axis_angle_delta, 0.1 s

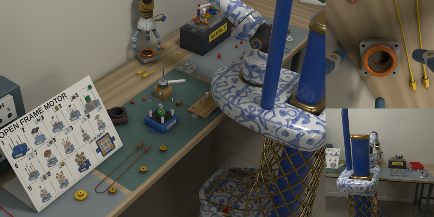R 664 -24 85, 0 0 -100, -61 79 0, 106, tips 0 -61 146, 53 31 146, -53 31 146. Base. Camera -641 1498 1257, 49 -62 -61, -78 -62 0

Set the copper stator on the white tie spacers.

position: -0.1 0.0 0.0; rotation: -0.49 0.71 -0.51 0.1; gripper: 10.6; thumb: 0.0 0.0 0.0; index: 0.0 0.0 0.0; middle: 0.0 0.0 0.0
base: 0.0 0.0 0.0
